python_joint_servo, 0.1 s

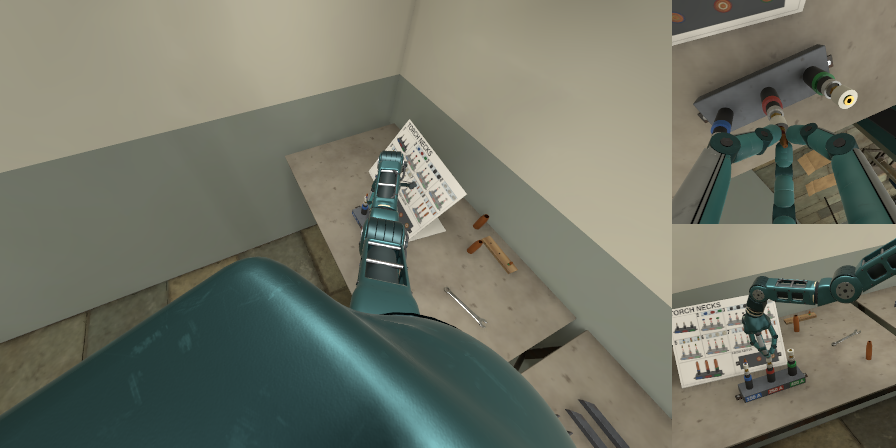R joints -37 48 44 -7 -68 -164, 518 333 156, -24 -10 -97, -89 -37 26, 7, tips 0 -12 153, 10 6 152, -10 6 153. Torso joints 837. Base. Camera 75 53 867, 34 40 -85, 76 -65 0
arm.servo_j([-0.654, 0.845, 0.771, -0.114, -1.195, -2.866])
arm.gripper.move(0.007)
arm.move_thumb(0.000, -0.012, 0.153)
arm.move_index(0.010, 0.006, 0.152)
arm.move_middle(-0.010, 0.006, 0.153)
torso.move(0.837)
base.move(0.000, 0.000, 0.000)

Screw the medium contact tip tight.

arm.servo_j([-0.654, 0.838, 0.782, -0.125, -1.201, -2.839])
arm.gripper.move(0.005)
arm.move_thumb(0.000, -0.013, 0.152)
arm.move_index(0.007, 0.004, 0.153)
arm.move_middle(-0.008, 0.005, 0.152)
